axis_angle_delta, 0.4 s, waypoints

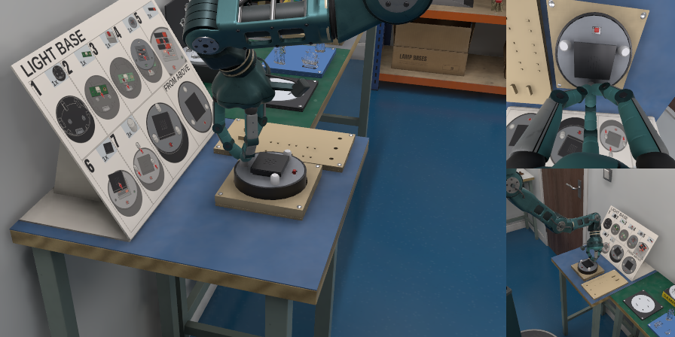R 491 -138 889, 0 0 -100, 67 74 0, 0, tips 0 -6 153, 8 4 152, -7 4 153. Base. Camera 485 824 1424, -1 -86 -51, -100 1 0

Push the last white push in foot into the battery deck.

position: 0.0 0.1 1.2; rotation: 0.83 0.47 0.31 0.5; gripper: 0.0; thumb: 0.0 0.8 -0.4; index: -1.1 -0.6 -0.6; middle: 1.2 -0.6 -0.6
base: 0.0 0.0 0.0
